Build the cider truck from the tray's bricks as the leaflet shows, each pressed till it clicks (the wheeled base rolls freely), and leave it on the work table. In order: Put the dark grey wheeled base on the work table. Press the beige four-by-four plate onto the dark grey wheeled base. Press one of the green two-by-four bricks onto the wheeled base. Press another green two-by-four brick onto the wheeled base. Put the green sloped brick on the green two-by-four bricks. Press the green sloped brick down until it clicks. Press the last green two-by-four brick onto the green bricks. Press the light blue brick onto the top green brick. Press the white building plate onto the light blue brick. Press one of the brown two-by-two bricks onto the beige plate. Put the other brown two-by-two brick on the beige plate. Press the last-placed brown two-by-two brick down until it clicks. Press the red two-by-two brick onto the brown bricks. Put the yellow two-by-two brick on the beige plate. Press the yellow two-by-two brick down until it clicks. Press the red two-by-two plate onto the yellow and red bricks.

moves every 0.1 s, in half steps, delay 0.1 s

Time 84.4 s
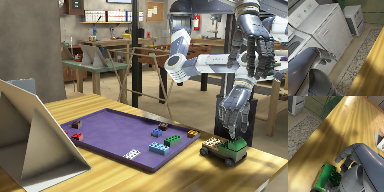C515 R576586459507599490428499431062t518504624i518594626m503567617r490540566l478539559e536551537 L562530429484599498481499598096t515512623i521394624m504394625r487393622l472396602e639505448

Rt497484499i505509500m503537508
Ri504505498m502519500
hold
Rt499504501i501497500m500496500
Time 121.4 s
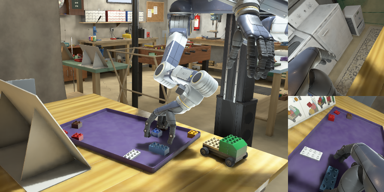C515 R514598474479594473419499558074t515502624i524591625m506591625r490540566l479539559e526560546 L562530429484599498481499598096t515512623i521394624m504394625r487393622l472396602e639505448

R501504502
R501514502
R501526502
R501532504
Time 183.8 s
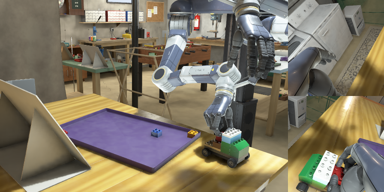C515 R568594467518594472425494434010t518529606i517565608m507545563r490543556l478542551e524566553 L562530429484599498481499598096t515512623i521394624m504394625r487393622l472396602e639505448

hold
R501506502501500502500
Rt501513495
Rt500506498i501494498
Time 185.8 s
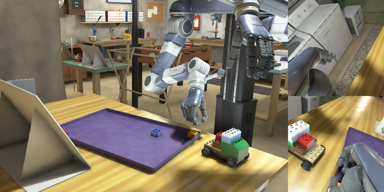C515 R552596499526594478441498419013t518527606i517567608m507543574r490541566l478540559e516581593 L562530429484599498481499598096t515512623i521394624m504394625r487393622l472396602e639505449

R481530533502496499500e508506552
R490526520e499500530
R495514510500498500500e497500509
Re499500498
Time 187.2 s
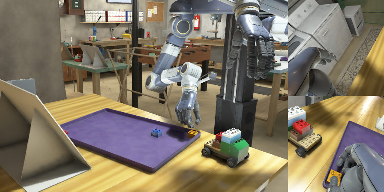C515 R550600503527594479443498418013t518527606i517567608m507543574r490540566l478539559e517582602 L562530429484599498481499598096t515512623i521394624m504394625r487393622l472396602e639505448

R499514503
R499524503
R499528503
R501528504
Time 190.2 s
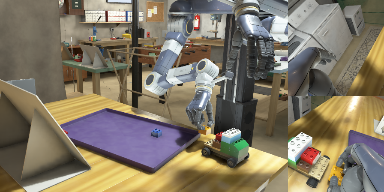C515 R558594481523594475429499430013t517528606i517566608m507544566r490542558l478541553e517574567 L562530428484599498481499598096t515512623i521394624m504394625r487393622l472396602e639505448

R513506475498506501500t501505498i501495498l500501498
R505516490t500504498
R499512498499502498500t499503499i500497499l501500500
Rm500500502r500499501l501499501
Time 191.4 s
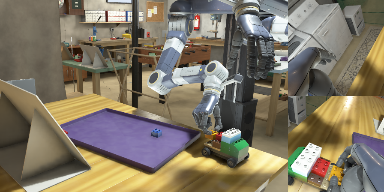C515 R561595475522594474425499433013t517528606i517566609m507544566r490542559l479541553e519572563 L562530429484599498481499598096t515512623i521394624m504394625r487393622l472396602e639505448

hold
R502504499499498498500
R505508496501498497500
R505508496501498497500
R505506496501498497500
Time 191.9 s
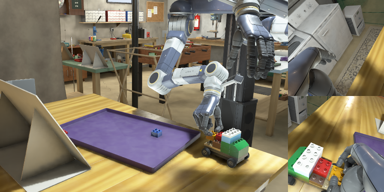C515 R562596474524594475426501432013t517528606i517566609m507544566r490542559l479541553e520572563 L562530429484599498481499598096t515512623i521394624m504394625r487393622l472396602e639505448

R504506499499498498500
R503506501
R501506502
R501506502
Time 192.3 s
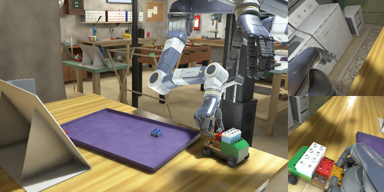C515 R562597473525594475427501432013t517528606i517566609m507544566r490542559l479541553e520572563 L562530429484599498481499598096t515512623i521394624m504394625r487393622l472396602e639505448

R501508502
R501508504
hold
Rt501504498i501496498m500500501
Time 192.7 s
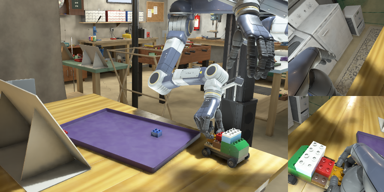C515 R562598473525594475427501432013t517528606i517566608m507544566r490542559l479541553e520572563 L562530429484599498481499598096t515512623i521394624m504394625r487393622l472396602e639505448

Rt501505498i501495498m499500500
Rt501506498i501494498m500500499r499500499l500500499
R501504502t500505498i500495498m500500498
Rt500504499i500496499
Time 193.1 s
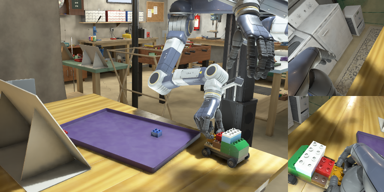C515 R562598473525594475427501432013t518528606i517566608m506544565r490542558l479541553e520572563 L562530429484599498481499598096t515512623i521394624m504394625r487393622l472396602e639505448

R501502504t500501500i500499500m500500501r501500500
R499500504t500499500i500501500r501500501l500500501
Rt500497501i500502500
R501498502t500496501i500503500
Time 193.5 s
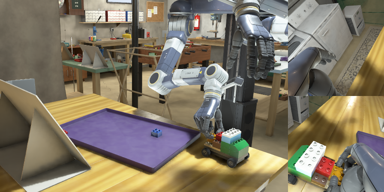C515 R562598473525594475427501432014t518527606i517567608m506544566r491542559l478541553e520572563 L562530429484599498481499598096t515512623i521394624m504394625r487393622l472396602e639505448

R501490502503500501500t500498500m500500502r500500502l500500502
R501486504506500505500m500499503l501499502e495482477
R499490503509500508500i500500499m500499505l501499504e497476470
R499498503512500511500t499500500m500499505r499500502l500499504
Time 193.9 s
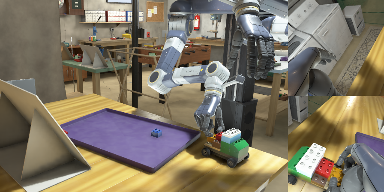C515 R562596473522595479427502432017t518525606i517569608m506543569r491542561l479540555e519570559 L562530429484599498481499598096t515512623i521394624m504394625r487393622l472396602e639505448

R499500504512500511500m500500504
R499500504509500510500m500500503r499500502
Rr500500502l500500501
R499500503501500502500r500500502l501500501
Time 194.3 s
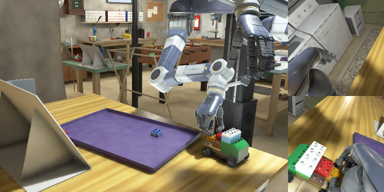C515 R561595474516598485427502432016t517525606i517569608m506543574r490542563l478539559e521567555 L562530429484599498481499598096t515512623i521394624m504394625r487393622l472396602e639505448

hold
Rr500499501
Rt500504500i500496500r500498502
Rt501505500i501495500r500499502
hold
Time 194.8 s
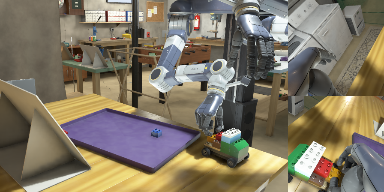C515 R561595474515598485427501432014t517526607i517567608m506543574r490540565l479539559e521567555 L562530429484599498481499598096t515512623i521394624m504394625r487393622l472396602e639505448

Ri500495500
Ri500495500
Rt500502500i500495500
Rt500503500i501495500
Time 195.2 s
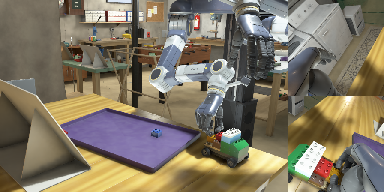C515 R561595474515598485427501432007t518530607i518561608m506543574r490540566l479539559e521567555 L562530429484599498481499598096t515512623i521394624m504394625r487393622l472396602e639505448

Rt500504500i501495500
Rt500504500i501495500
Rt500503500i501495500
Rt500503500i500495500
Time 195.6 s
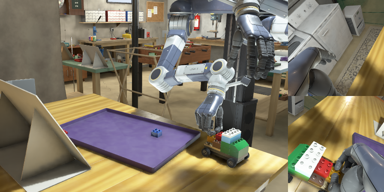C515 R561595474515598485427501432000t518535607i519555608m506543574r490540566l479539559e521567555 L562530429484599498481499598096t515512623i521394624m504394625r487393622l472396602e639505448

Rt500503500
Rt500503500
Rt500503500
Rt500505500
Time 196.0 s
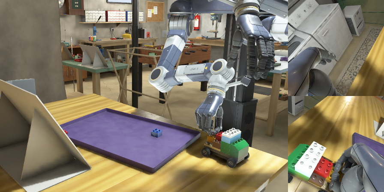C515 R561595474515598485427501432000t518538607i519552608m506543574r490540566l479539559e521567555 L562530429484599498481499598096t515512623i521394624m504394625r487393622l472396602e639505448

R501506504
R499510504t500502498i501497498
R499518504t500502498m500500498r500500498l500500498
R499524504m500500497r500500497
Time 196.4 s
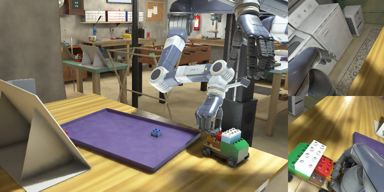C515 R561597474515598485427501432000t518540606i520551607m506543573r490540566l479539559e521568556 L562530429484599498481499598096t515512623i521394624m504394625r487393622l472396602e639505448

R501524504t501505498i501495498l500500497
R502526506t502511494i502490494m500500497r500500497
R502524506t502516490i502485491m500500497r500500497l501500498
R502522506504500501500m500500497l501501498
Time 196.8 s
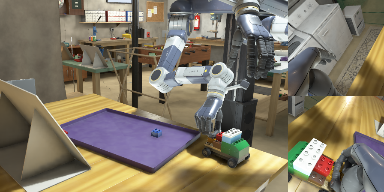C515 R561598473515597484427500432000t518540605i520550606m507543569r490540562l479540556e521568557 L562530429484599498481499598096t515512623i521394624m504394625r487393622l472396602e639505448

R502510506m500500497r500500497l501501498
R502498506i503486491m500500497l500501498
R502496506m500500497r500501497l500500498
Rt503516490i503486490m500500497l500500498
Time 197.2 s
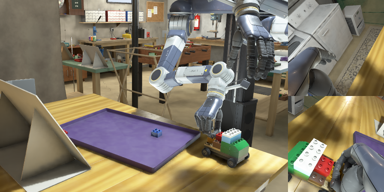C515 R561598474515598486427501432000t517540606i520550607m507543566r490540559l479541553e521568556 L562530428484599498481499598096t515512623i521394624m504394625r487393622l472396602e639505448

Rm500501498r500501498l500501498
Rm500501498r500501498
Rm500501499
Rt502510493i502493494m500500502r500500501l501499501
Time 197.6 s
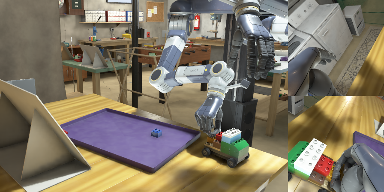C515 R561597474515598486427501432000t517540606i519550607m507544563r490542556l478542551e521568556 L562530429484599498481499598096t515512623i521394624m504394625r487393622l472396602e639505448

Rt500497499i499507499m500500504r500499504l500500503
Rt500489501i498516501m500500507r500499509l500499504
Rt500486502i498516502m500499505l500499503
Rm500500503l501498505
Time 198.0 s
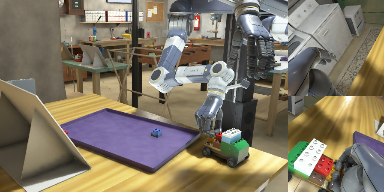C515 R561598474515598486427502432007t517532606i518563608m507544570r490540564l478540555e521568556 L562530429484599498481499598096t515512623i521394624m504394625r487393622l472396602e639505448

Rt500495500m500500505
hold
hold
R501500502l500500501
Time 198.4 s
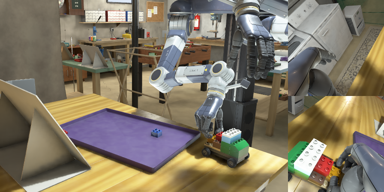C515 R561597474515598486427501432014t518527606i517567608m507544574r490541566l479539559e521568556 L562530429484599498481499598096t515512623i521394624m504394625r487393622l472396602e639505448

R501496502i500499500
R501480504t500501500
R499466504
R491468505500504500500
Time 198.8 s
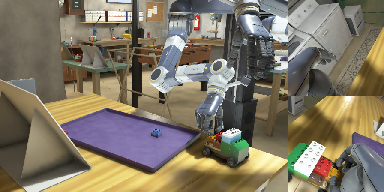C515 R561593474515598486427501432013t518527606i517566608m507544574r490541566l479539560e521567555 L562530429484599498481499598096t515512623i521394624m504394625r487393622l472396602e639505448

R480478509500508500500
R456490514498514501500e479498507
R435502519497522499500e473506521
R416508525497528499500e475512533
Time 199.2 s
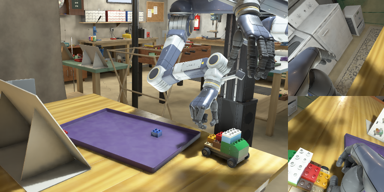C515 R552590476514598483420501440012t518528606i517566608m507544574r490541566l479539560e517567557 L562530429484599498481499598096t515512623i521394624m504394625r487393622l472396602e639505448

R406510528496530501500e474514538
R402510529496532501500
R402508529496532501500
R402508529496532501500
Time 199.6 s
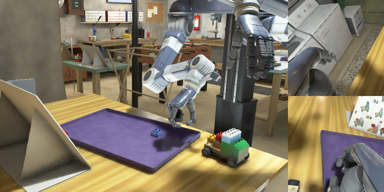C515 R530592482509597478408500461012t518528606i517566608m507544574r490541566l479539560e513571567 L562530429484599498481499598096t515512623i521394624m504394625r487393622l472396602e639505448

R404510528496532501500
R403510527499532503500
R402510527499532503500e481498519
R402508527497532503500
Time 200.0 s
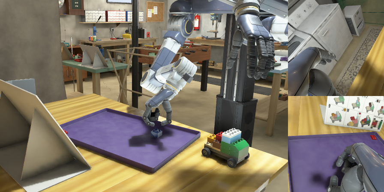C515 R508594487502597475401498484012t518528606i517566608m507544574r490541566l479539560e510574575 L562530429484599498481499598096t515512623i521394624m504394625r487393622l472396602e639505449

R402508527497534503500
R404510528497534503500
R404508528496532501500
R403508527497532503500
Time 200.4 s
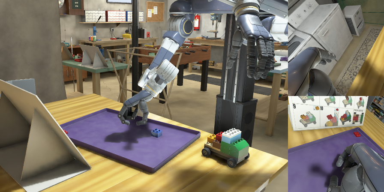C515 R486595493495596472401497510012t518528606i517566608m507544574r490541566l479539560e508574579 L562530429484599498481499598096t515512623i521394624m504394625r487393622l472396602e639505449

R403508527499532503500e477484499
R403508527499532503500e473482496
R402508527497532503500e477482493
R402508527497532503500e476480491
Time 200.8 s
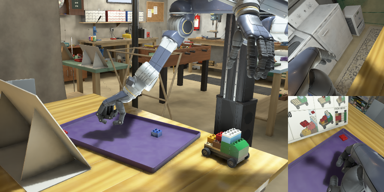C515 R463597498486595473406496534012t518528606i517566608m507544574r490541566l479539560e503571578 L562530429484599498481499598096t515512623i521394624m504394625r487393622l472396602e639505449

R404508528497532505500e474476485
R406508528499532504500
R403508527499532504500
R405508524497532505500
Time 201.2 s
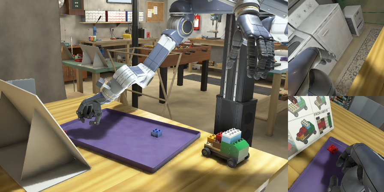C515 R441599503478595477417494556012t518528606i517566608m507544574r490541566l479539560e498566575 L562530429484599498481499598096t515512623i521394624m504394625r487393622l472396602e639505449

R409508525497532503500
R419508524499528503500
R431510520499522504500
R454516513499516503500
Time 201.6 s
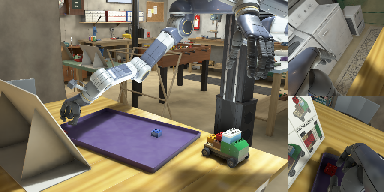C515 R423601508471594482431493572012t518528606i517566608m507544574r490541566l479539560e494557568 L562530429484599498481499598096t515512623i521394624m504394625r487393622l472396602e639505449

R474520510501510502500
R489514506
hold
hold
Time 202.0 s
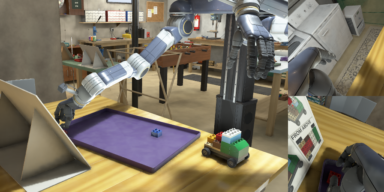C515 R419603509470594483435492575012t518528606i517566608m507544574r490541566l479539560e493554565 L562530429484599498481499598096t515512623i521394624m504394625r487393622l472396602e639505449

hold
R499512504
R499524503498498501500
R501528502
R501526504
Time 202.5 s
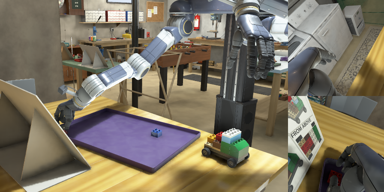C515 R419607509470594482434493575012t518528606i517566608m507544574r490541566l479539560e494555564 L562530429484599498481499598096t515512623i521394624m504394625r487393622l472396602e639505449

R501522504
R501518502
hold
R499506504
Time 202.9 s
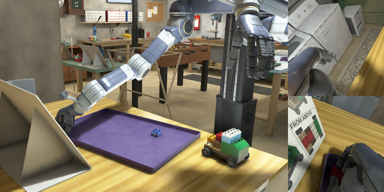C515 R419610509469594482434493575012t518528606i517566608m507544574r490541566l479539560e495555563 L562530429484599498481499598096t515512623i521394624m504394625r487393622l472396602e639505449

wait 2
Rt500503501i501494500
hold
Rt500503501i500497500
Rt500501499i500498498
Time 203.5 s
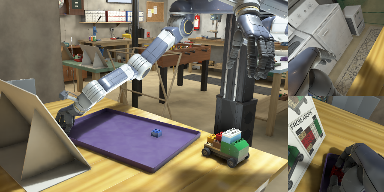C515 R419610509469593482434493575010t518529607i518564609m507544574r490541566l479539560e495555563 L562530429484599498481499598096t515512623i521394624m504394625r487393622l472396602e639505449

Rt500503498i501496497m500500497r500500498l500500498
Rr500500497
R501498504t500504499i501494498m500500497l501500497
R501482504t500505499m500500497r500500497
R503468503t500505498i501493497m500500497r500500497l501501497
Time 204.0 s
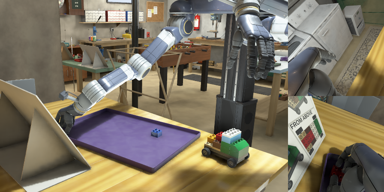C515 R419610509470594482434493575010t518529606i518564608m507544571r490541563l479539557e494555564 L562530429484599498481499598096t515512623i521394624m504394625r487393622l472396602e639505449

R513466500500496500500t500503498i501495498m500500497
R532474496500490500500i501496498m500500497r500500497l500500498
R554484491500484500500i500496498r499501498l500501499e504528532
R571492486500478500500
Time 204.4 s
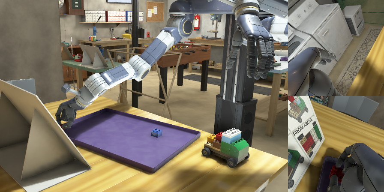C515 R424603508471594481430493571010t518529606i518564608m507544567r490541560l479540554e495560570 L562530429484599498481499598096t515512623i521394624m504394625r487393622l472396602e639505449

R581496485500474500500t500504498i501495498m500500499l500501499
R583494484500472500500m500500498r500501499
R585494483499472498500t500505498i501494497m500501498r500501498l500501498
R584494482499474498500t500506498i501493497m500501498
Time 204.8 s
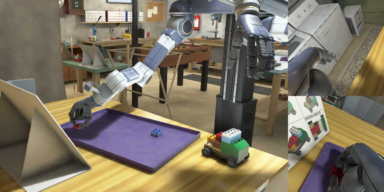C515 R442601504475594475417493556010t518529606i518564608m507544565r490542558l479541553e500568577 L562530429484599498481499598096t515512623i521394624m504394625r487393622l472396602e639505449

R585494483500474500500t500506497m500501498r500501498
R585494483500472500500l500500499
R585494483500472500500e513512515
R584494482500472500500
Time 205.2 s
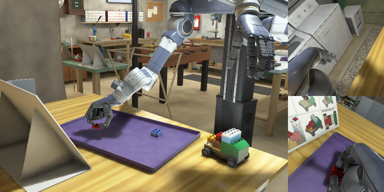C515 R461599499481594471408493537011t518529606i518564608m507545563r490543556l478542551e505573581 L562530429484599498481499598096t515512623i521394624m504394625r487393622l472396602e639505449

R582494482499472498500t500505498i501494498
R584494482499472498500t500504498i501495498
R585494483500474500500t500503498i500496498m500499501r500500501l501500501
R585494483500474500500m500499502
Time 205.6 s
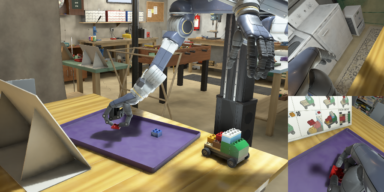C515 R480597494488594467402493517011t518529606i518564609m507545563r490543556l478542551e509576582 L562530429484599498481499598096t515512623i521394624m504394625r487393622l472396602e639505449

R584494482499472498500m500499503r500499502l501499502
R584494482499472498500r500499502e503500491
R585494483498472501500e500498487
R584492482498472501500
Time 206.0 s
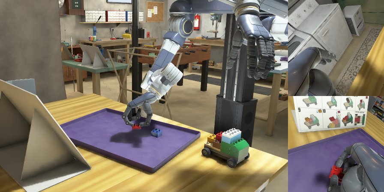C515 R499596490495594465400493496010t518529606i517565609m507544566r490542559l479541553e511577581 L562530429484599498481499598096t515512623i521394624m504394625r487393622l472396602e639505449

R584494482499472498500
R584494482499472498500
R585492483500474500500
R584492482500474500500
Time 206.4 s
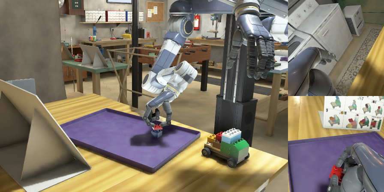C515 R516594485502593464403493478010t518529606i517565609m507544566r490542559l479540553e513577578 L562530429484599498481499598096t515512623i521394624m504394625r487393622l472396602e639505449

R584494482500472500500e500486468
R582494482499472498500e500484466
R582492482499472498500
R584492482500472500500
